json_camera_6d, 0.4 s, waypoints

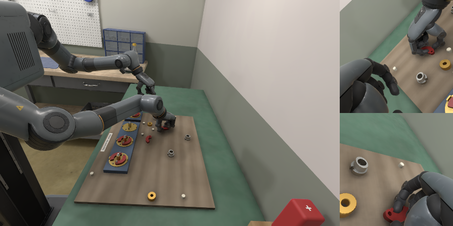R -29 85 845, -8 85 52, 66 -35 66, 4, tips 17 30 107, 25 57 109, 6 44 73, -13 40 66. L -132 -89 926, -10 86 50, -96 -21 17, 12, tips 17 -26 107, 26 -66 109, 6 -44 74, -13 -41 66. Base. Camera 512, 10 -86 -51
{"right": {"position": [-0.029, 0.085, 0.845], "rotation": [-0.747, -0.399, 0.532, 0.661, -0.350, 0.664], "gripper": 0.004, "thumb": [0.017, 0.030, 0.107], "index": [0.025, 0.057, 0.109], "middle": [0.006, 0.044, 0.073], "ring": [-0.013, 0.040, 0.066]}, "left": {"position": [-0.132, -0.089, 0.926], "rotation": [-0.249, 0.468, -0.848, -0.963, -0.209, 0.168], "gripper": 0.012, "thumb": [0.017, -0.026, 0.107], "index": [0.026, -0.066, 0.109], "middle": [0.006, -0.044, 0.074], "ring": [-0.013, -0.041, 0.066]}, "base": [0.000, 0.000, 0.000]}

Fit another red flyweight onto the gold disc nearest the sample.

{"right": {"position": [-0.028, 0.079, 0.841], "rotation": [-0.746, -0.400, 0.532, 0.661, -0.349, 0.664], "gripper": 0.000, "thumb": [0.018, 0.035, 0.106], "index": [0.025, 0.052, 0.107], "middle": [0.006, 0.044, 0.069], "ring": [-0.013, 0.040, 0.062]}, "left": {"position": [-0.132, -0.089, 0.926], "rotation": [-0.249, 0.468, -0.848, -0.963, -0.209, 0.168], "gripper": 0.012, "thumb": [0.017, -0.026, 0.108], "index": [0.026, -0.066, 0.109], "middle": [0.006, -0.044, 0.074], "ring": [-0.013, -0.040, 0.066]}, "base": [0.000, 0.000, 0.000]}
